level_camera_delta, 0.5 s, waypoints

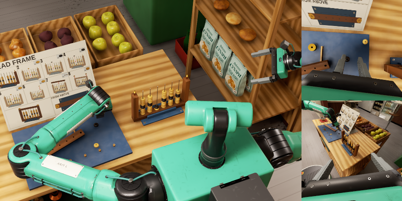R 426 1229 1244, -84 50 22, 11 -25 96, 110. L -197 1500 1232, -11 91 39, 96 -1 29, 34. Base. Camera 1588, 2 75 66, 100 -2 0

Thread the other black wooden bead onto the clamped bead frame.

R500500500500500500500 L488528492500499500500 B500500499
